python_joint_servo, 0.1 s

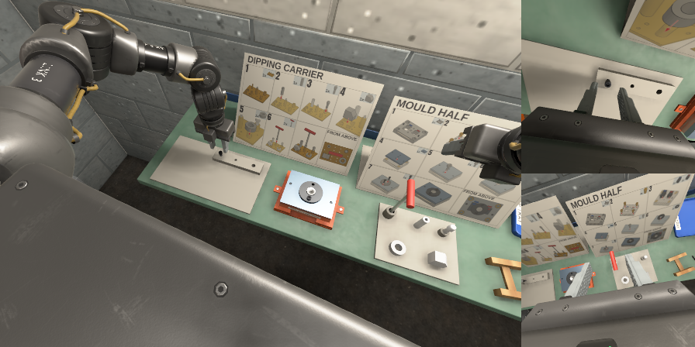R joints 121 29 -116 136 -70 -22 11, 510 -200 364, 57 3 -82, 6 -100 0, 60. L joints 81 42 -114 86 -60 -5 -42, 518 365 74, 0 0 -100, 7 -100 0, 37. Torso joints 910. Base. Head 25 58. Camera 112 29 731, 48 22 -85, 42 -91 0
right.servo_j([2.117, 0.501, -2.019, 2.370, -1.229, -0.385, 0.194])
right.gripper.move(0.060)
left.servo_j([1.417, 0.740, -1.983, 1.507, -1.050, -0.081, -0.730])
left.gripper.move(0.037)
torso.move(0.910)
base.move(0.000, 0.000, 0.000)
head.move(0.432, 1.017)

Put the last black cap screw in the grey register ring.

left.servo_j([1.379, 0.728, -1.984, 1.462, -1.012, -0.083, -0.750])
left.gripper.move(0.021)
head.move(0.430, 1.017)
